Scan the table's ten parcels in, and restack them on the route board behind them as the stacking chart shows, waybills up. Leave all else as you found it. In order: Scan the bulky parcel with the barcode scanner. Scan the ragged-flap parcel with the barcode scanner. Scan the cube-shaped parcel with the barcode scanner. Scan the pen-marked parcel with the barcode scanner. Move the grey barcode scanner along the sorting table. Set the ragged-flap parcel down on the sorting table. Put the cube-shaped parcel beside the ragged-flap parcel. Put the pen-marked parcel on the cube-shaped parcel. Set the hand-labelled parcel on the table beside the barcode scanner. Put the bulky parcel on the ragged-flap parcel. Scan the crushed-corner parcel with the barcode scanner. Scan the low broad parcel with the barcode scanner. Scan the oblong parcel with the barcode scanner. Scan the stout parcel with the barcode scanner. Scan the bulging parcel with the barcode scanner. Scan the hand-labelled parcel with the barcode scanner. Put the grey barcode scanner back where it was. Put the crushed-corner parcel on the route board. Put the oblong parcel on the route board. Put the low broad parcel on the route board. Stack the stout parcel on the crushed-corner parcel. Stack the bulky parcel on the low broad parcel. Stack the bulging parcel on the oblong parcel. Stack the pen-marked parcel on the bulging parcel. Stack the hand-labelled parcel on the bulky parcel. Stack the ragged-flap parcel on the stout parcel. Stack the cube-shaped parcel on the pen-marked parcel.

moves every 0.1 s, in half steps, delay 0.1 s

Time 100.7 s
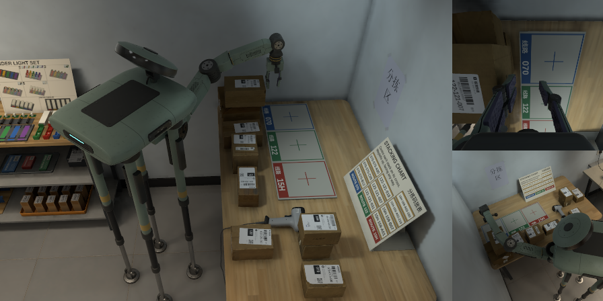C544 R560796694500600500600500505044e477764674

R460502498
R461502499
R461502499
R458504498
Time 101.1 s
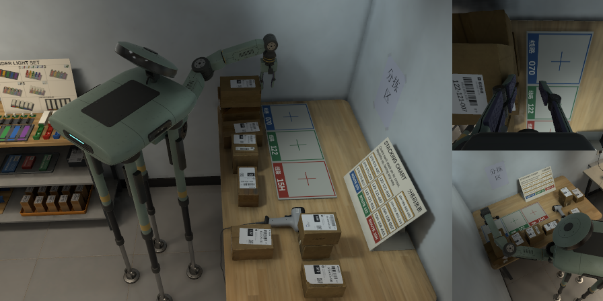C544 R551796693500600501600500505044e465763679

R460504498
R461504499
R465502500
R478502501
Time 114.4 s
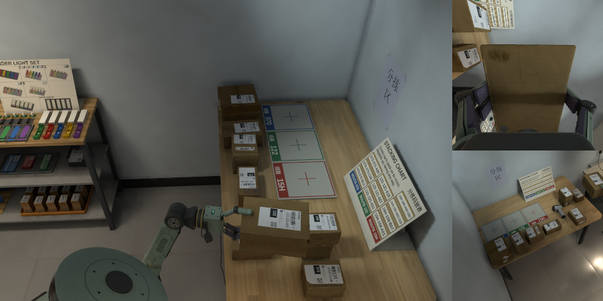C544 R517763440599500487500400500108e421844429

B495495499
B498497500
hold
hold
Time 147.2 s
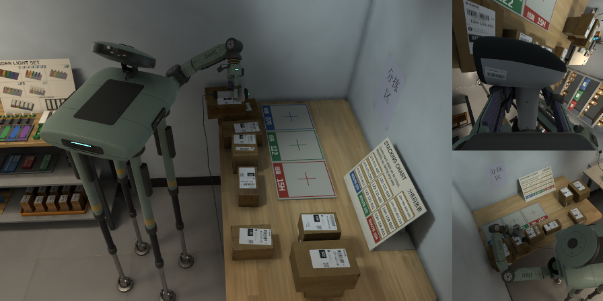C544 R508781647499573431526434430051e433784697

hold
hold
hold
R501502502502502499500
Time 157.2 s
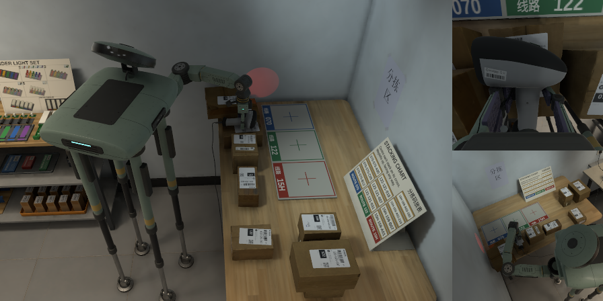C544 R519826650500600499501499400051e440778693

R513452449478496505500
R517460434470494506500
R519466427466494506500
R518466425465494504500
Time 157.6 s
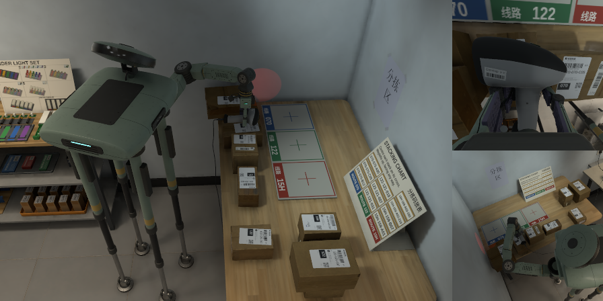C544 R522815638496598481505481402051e447778690

R519468427466494506500
R519468429466494506500
R519466427466494506500e527518486
R518466425465494504500e525518487
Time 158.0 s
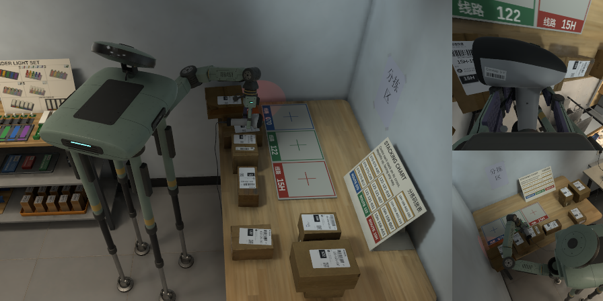C544 R525809624494591460510461409051e452782687

R517466428467494503500
R517470434467494505500
R514474446474496505500
R510482463482496503500
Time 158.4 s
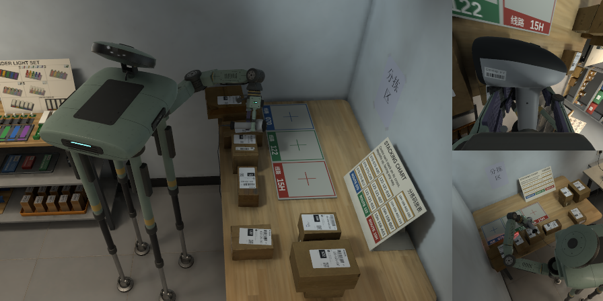C544 R529802609493578438515440422051e458786684

R504490479490498502500
hold
hold
hold
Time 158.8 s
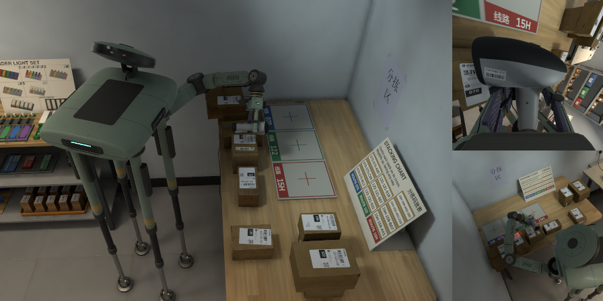C544 R530799603492573432518434427051e460789683

R483494507
R464488513
R453484518
R453484518500502500500
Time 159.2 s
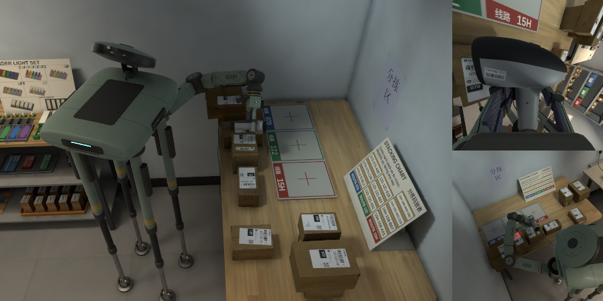C544 R527798605492573432518434427051e457789685

R458486518
R462488514
R477492508498502501500
R493496503
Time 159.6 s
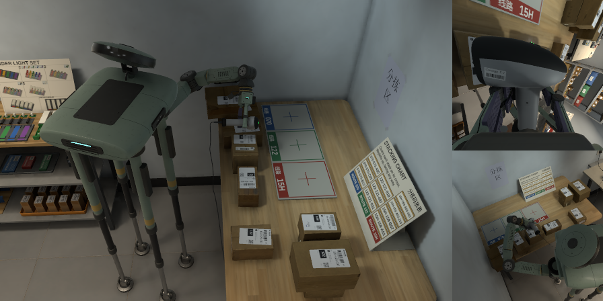C544 R517795608492573432517434427051e450789690

hold
hold
R502506499511498500500
R503514497520494500500
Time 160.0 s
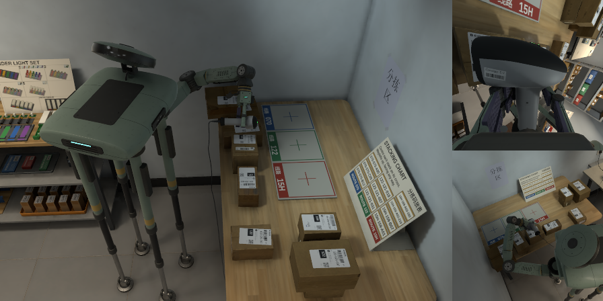C544 R516795609492573432517434427051e450788690

R502520495527490502500
R503526497533486501500e499442492
R503528497535486500500
R502528495538486501500
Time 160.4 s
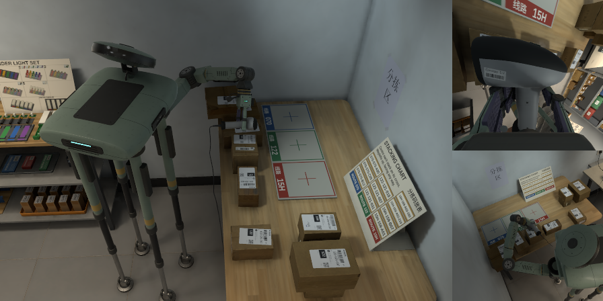C544 R517799608495584446523448418051e450781689

R502526495538486501500
R503524497535486500500
R503526497535486500500
R503526497536486502500
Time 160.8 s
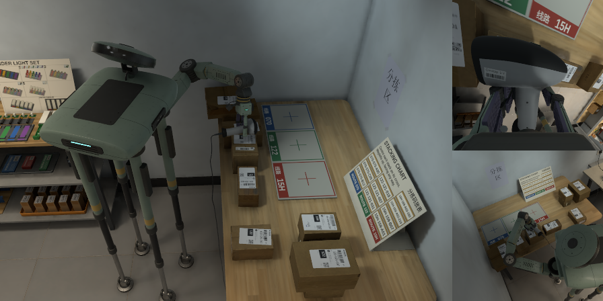C544 R518806607499596471532472409050e453768684

R501524497533486501500e528468464
R500524496530488500500e534490468
R501530497520492500500e528504479
R501538497512496502500
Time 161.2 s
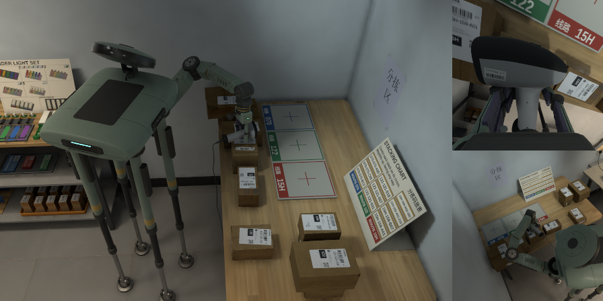C544 R518811606500600495542495409050e458762677

R500540500
R500536500500500500510
R500522500500500500505
R500506500500500500500
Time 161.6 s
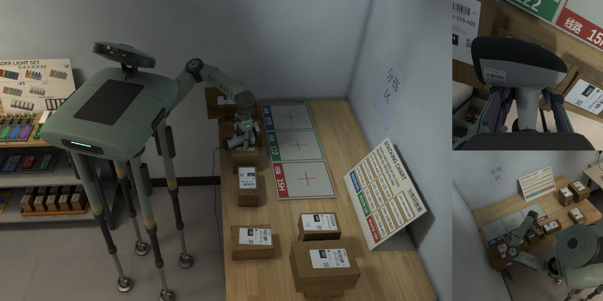C544 R518820606500600500544500410051e461764676

hold
R500500500500500500491
hold
hold
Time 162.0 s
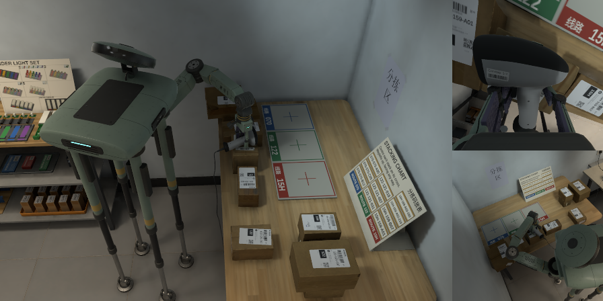C544 R518821606500600500544500410054e461764676

R500500500500502500493
hold
hold
R500478500500500500504
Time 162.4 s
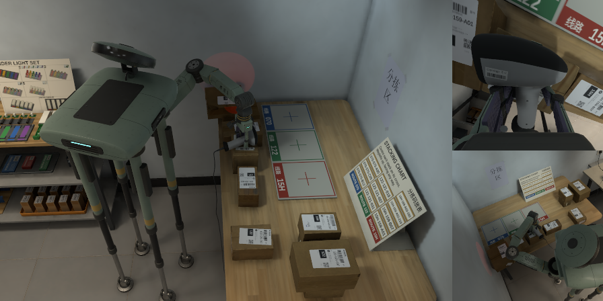C544 R518821606500600500543500410051e461764676

R499454498497500499500
R499442487493500499500
R497442473485502500500
R496452456478506499500
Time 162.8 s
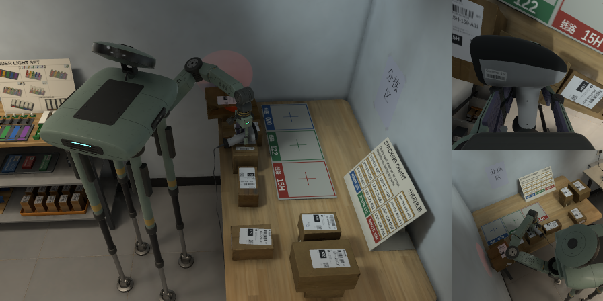C544 R518811604500600496543497410050e460762675

R493462444470508496500
R493466438465508495500
R493466438466508497500
R492466436464508498500
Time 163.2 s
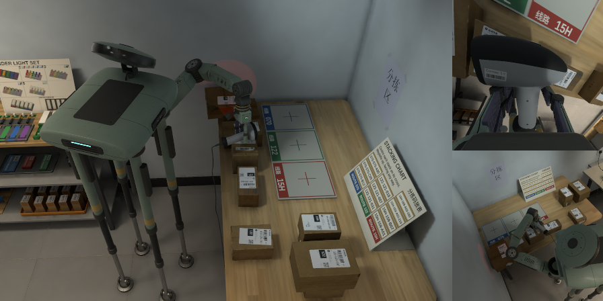C544 R517804594502597478538479410050e461765676

R493468438464508498500
R494468440465508495500
R493466438465506495500
R493466438466506497500
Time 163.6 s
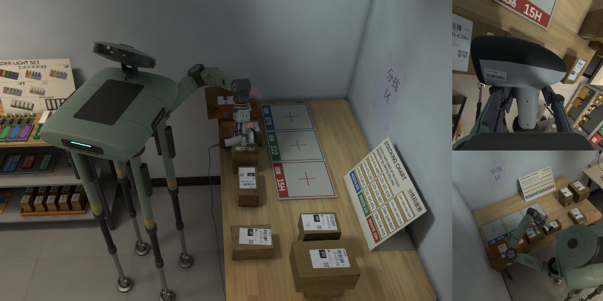C544 R515797580502588453532455416051e464773677

R493470444469508498500
R494476455475506498500
R495482467480504498500
R497490484
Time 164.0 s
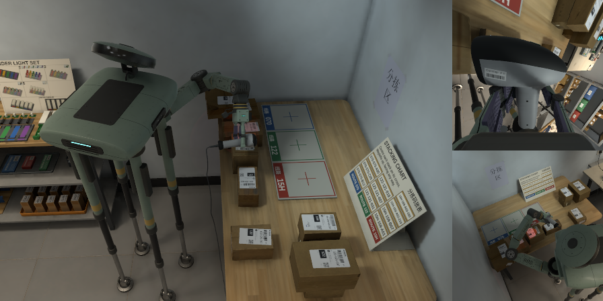C544 R514790568501576435527437427051e467781676

R500496496
hold
hold
R518496507500502500500
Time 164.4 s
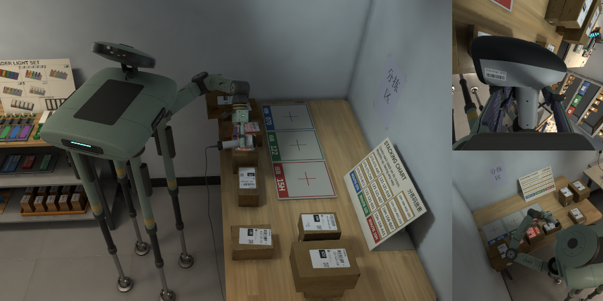C544 R513789566500573431526434430050e468783676

R538492512500504500500
R548490514500504500500
R548488514500504500500
R543488514500504500500
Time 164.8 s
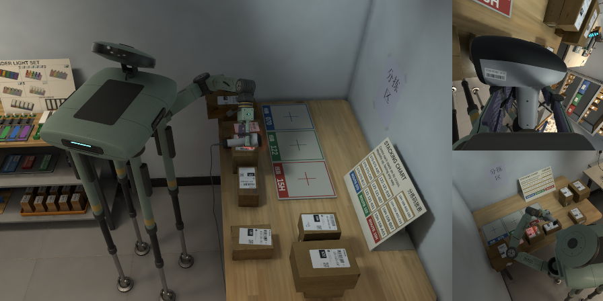C544 R521787568498573431524434429051e471783672

R538490512500504500500
R525494507
R507498501
hold
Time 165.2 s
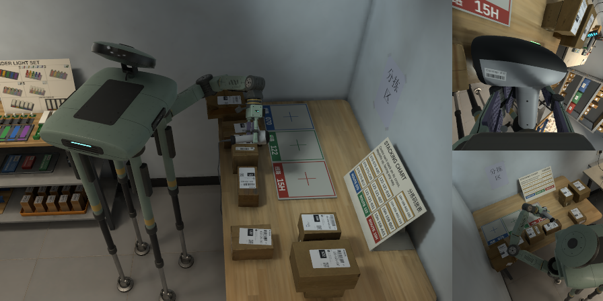C544 R528786570497573431523434429050e473782670

hold
R498514496509498501500
R494530492518496501500
R489546485527492502500
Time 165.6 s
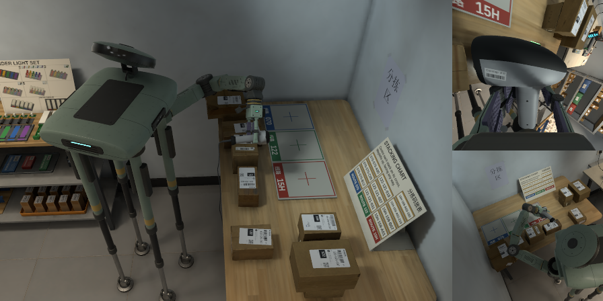C544 R528787570497574433523435427050e473781670

R488556483534490503500e503452481
R486560482537490504500
R486560482538490503500
R488558483538490501500
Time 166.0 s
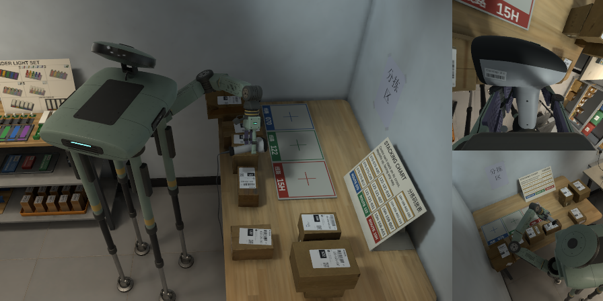C544 R525798566499588452530454416050e475773665

R486560482538490501500
R486558482536488502500
R487558484536488502500e529484440
R489554485534490503500e535508439
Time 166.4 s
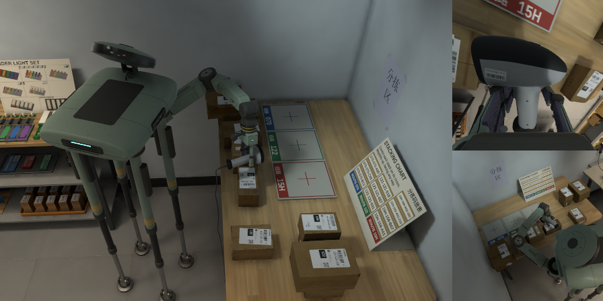C544 R522812563501598478537479410050e479764655

R489552485529492503500
R493548490518496501500
R496542495509498501500
R497538499
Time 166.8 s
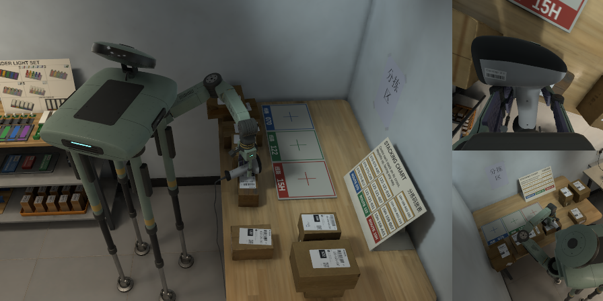C544 R520824560500600499543499410050e485765643

R500536500500500500510
R500522500500500500505
hold
hold
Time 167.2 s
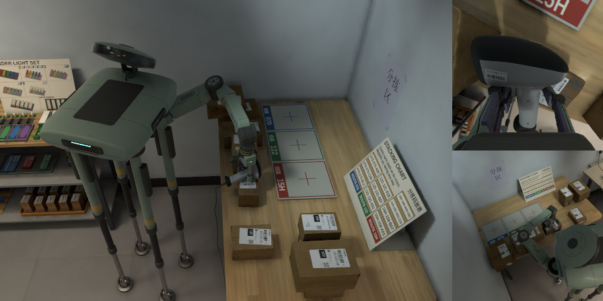C544 R520831560500600500543500410056e486768643

R500500500500500500491
hold
hold
R500500500498500501495
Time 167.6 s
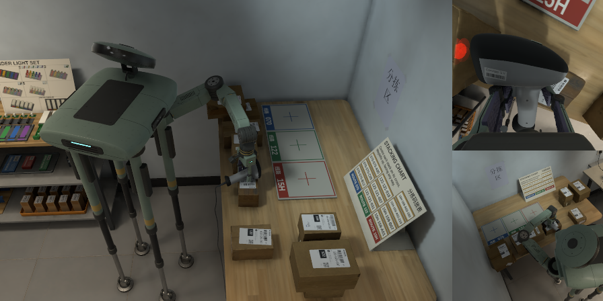C544 R520831559500600500543500410049e486768643

hold
R500500500500500500500
hold
hold
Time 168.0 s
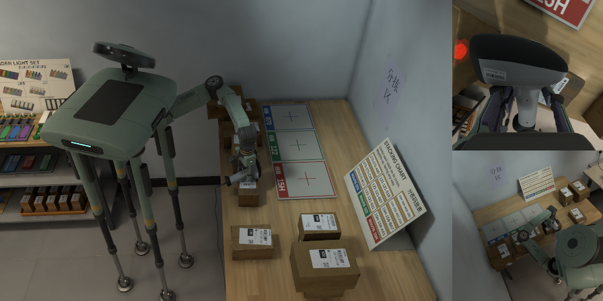C544 R520831560500600500543500410051e486768643

R500476500
R504450498
R514440487496492495500
R527448476490482491500
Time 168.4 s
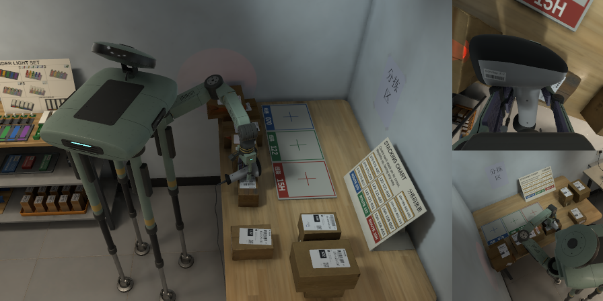C544 R520826560500600500543500410051e485766643

R538462466486476488500e503494488
R546472461485472485500e512518488
R549480457484470483500e512518486
R547480458482470484500e505504487
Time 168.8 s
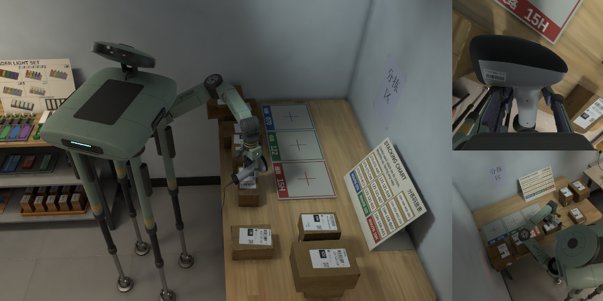C544 R528817553509599492557488419051e486765640

R549478457482470484500
R549478457481468482500
R548478460481468482500
R545476459484470483500
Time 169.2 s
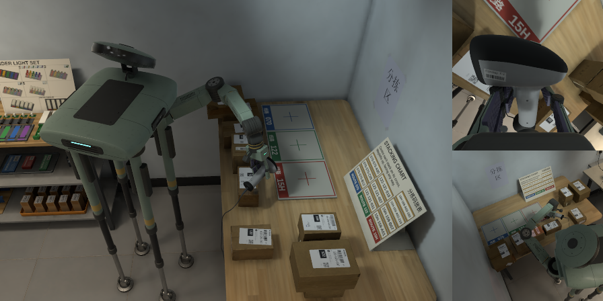C544 R539812543523596483572471437050e487765636

R547476458484470483500
R549478457482470484500
R549478462482470484500
R548476460481470482500
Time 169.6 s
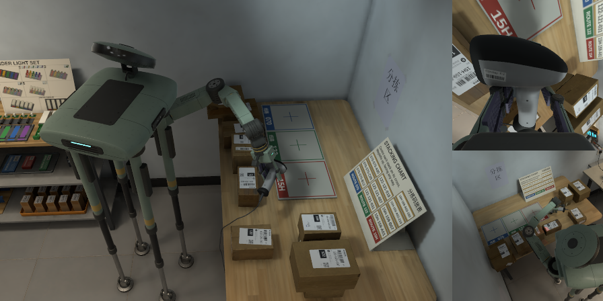C544 R550807533540589478580454462050e489763628

R547476458481470482500e513516464
R548478460484468483500e515524459
R548480460484468483500
R546478461484470483500
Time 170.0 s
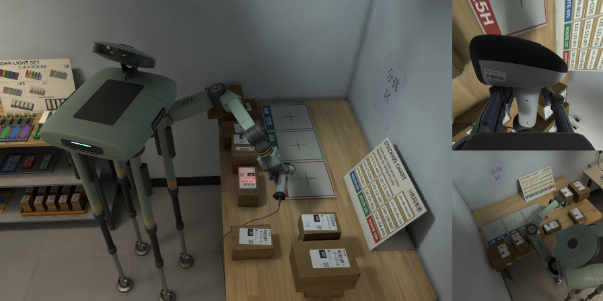C544 R559803526554582478580443483050e491765621

R537480469485476485500
R527486477489482489500
R515492489495490493500
hold
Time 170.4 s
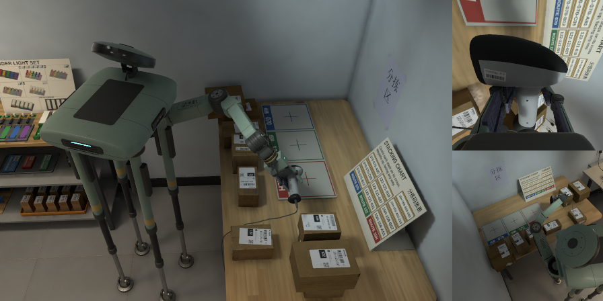C544 R568799519565574481575434504050e491765612

hold
hold
hold
R499494518
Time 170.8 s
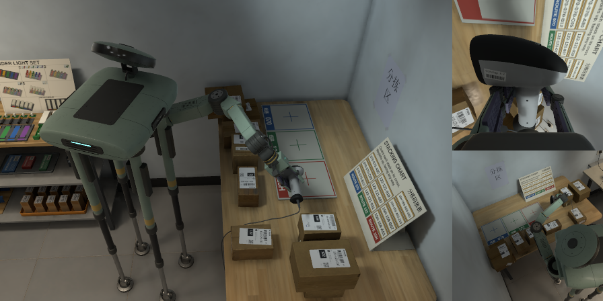C544 R568799518566573482574433505050e491765612

R501490537
R500490546
R501490548
R501488548
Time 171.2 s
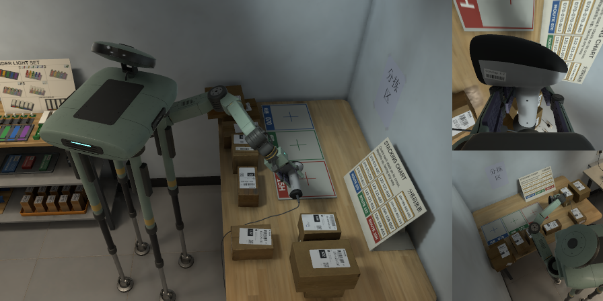C544 R568797526566573482574433505050e490764620

R502488549
R502490545
R501492539
R499494522
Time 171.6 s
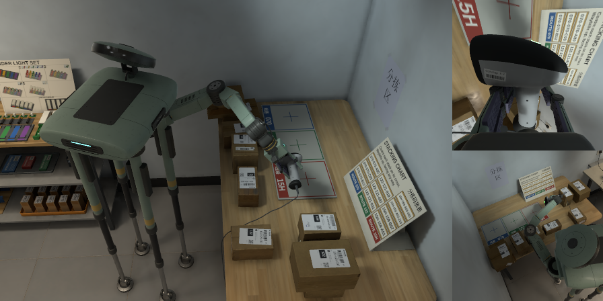C544 R568795535566573482574433505050e489763627

hold
hold
hold
R494508496503508503500
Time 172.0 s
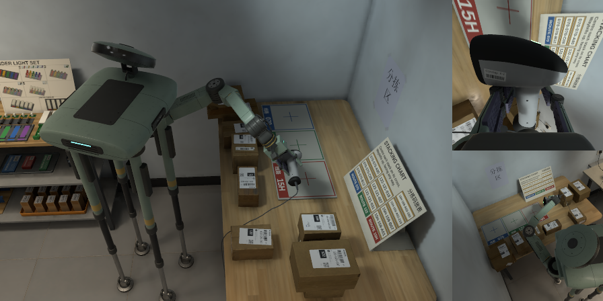C544 R568795538566573482575434505050e488763629

R487520490507516506500
R478530485512522508500
R472536479515528509500
R471540478515530511500
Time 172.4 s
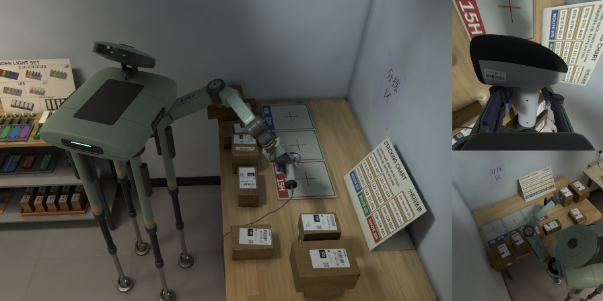C544 R566799536561576479577436494050e489764629

R472540479515532511500
R472540479515532511500
R471538478515532511500
R471538478515530511500
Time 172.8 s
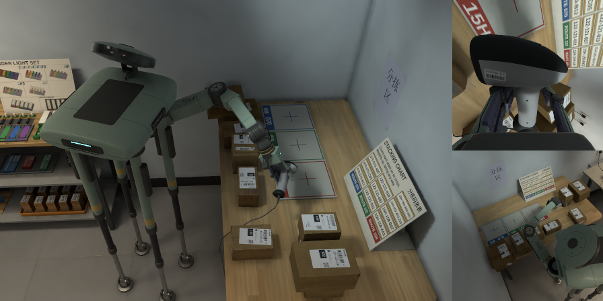C544 R559809531548584475576446465050e491769627

R469540478515530511500
R469540478515532511500
R472538479515532511500
R472538479515532511500
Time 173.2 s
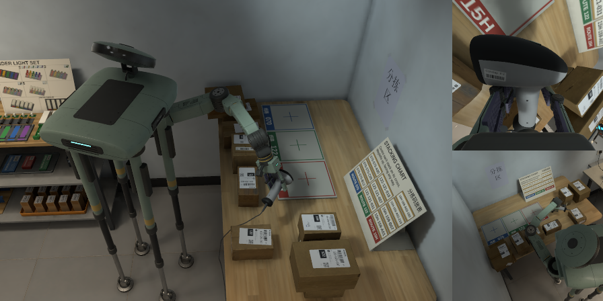C544 R553816527537589475570455445050e492771623

R472540479515530511500
R470540480515530511500
R472538481515530511500
R470538480515532511500
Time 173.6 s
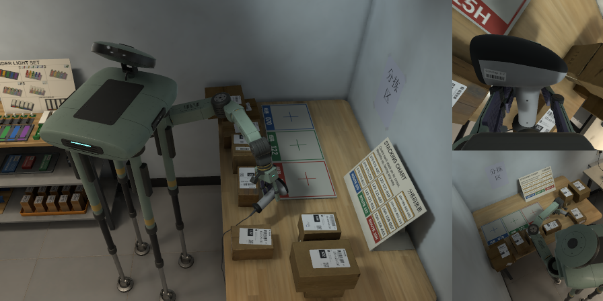C544 R547825522524595479558468425050e494775617

R472538479517532510500
R472540479517532510500
R472538479515530511500
R470540480515530511500
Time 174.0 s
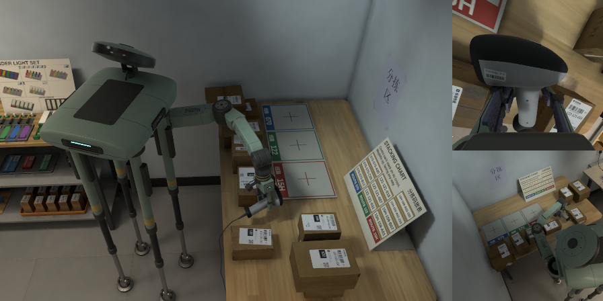C544 R541834518512598486540482410050e495779608

R470538480515532511500
R475536482515530509500
R478536485514524507500
R485538491509516505500
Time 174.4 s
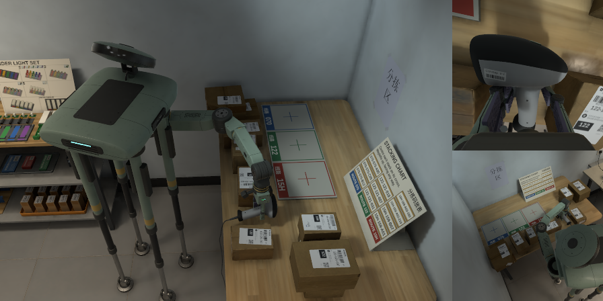C544 R534842514502600496519496402050e494783598

R493538494
R497538499500502500500
R500534500500500500510
R500522500500500500505
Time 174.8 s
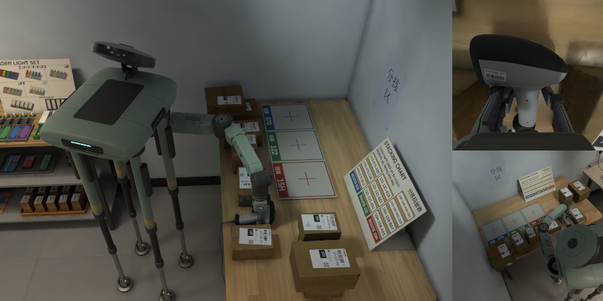C544 R532851512500600500512500401050e494787594

R500508500
hold
hold
hold
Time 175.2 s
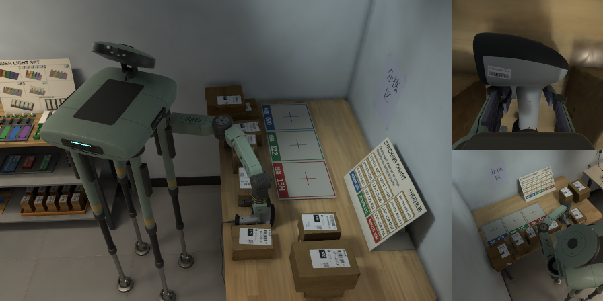C544 R532853512500600500512500401056e494789594

R500498500500500500490
hold
hold
hold
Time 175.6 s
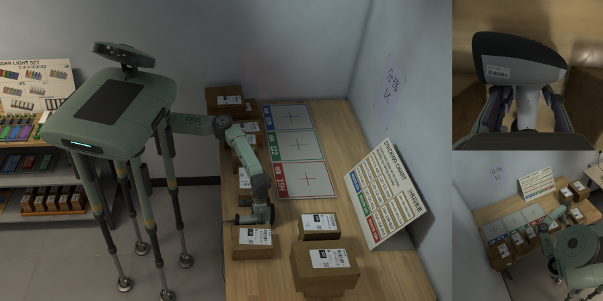C544 R532853512500600500512500401051e494789594

hold
R500500500500500500493
R500500500500500500504
hold
